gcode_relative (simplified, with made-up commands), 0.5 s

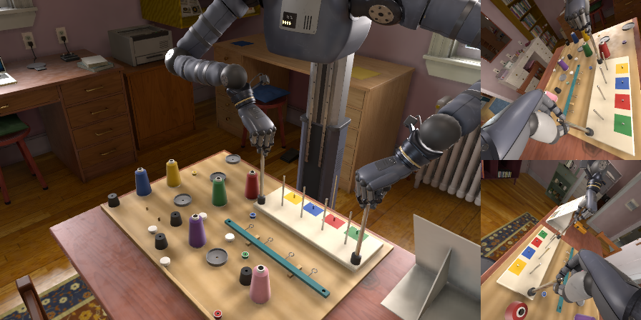R 314 31 220, -1 0 -100, 15 99 0, 0, tips 14 36 125, 16 57 126, 7 44 64, -10 42 57, -22 41 52. L 351 366 219, 0 0 -100, -60 80 0, 0, tips 15 -35 124, 16 -56 125, 7 -44 64, -10 -41 57, -22 -41 52. Base. Camera 1048 582 746, -65 -56 -52, -65 76 -1

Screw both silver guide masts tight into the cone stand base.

T1 G91 G1 X-0.1 Y0.5 Z0.0 A0.1 B0.0 C-41.3 S0.0
T1 M100 (middle) 0.0 0.6 -1.0
T1 M100 (little) -0.3 1.0 -0.7
T2 G91 G1 X-0.4 Y0.3 Z-0.1 A0.2 B-0.1 C-41.3 S0.4
T2 M100 (middle) 0.1 -1.1 -1.5
T2 M100 (ring) 0.0 -0.7 -1.0
T2 M100 (little) -0.4 -1.1 -1.2
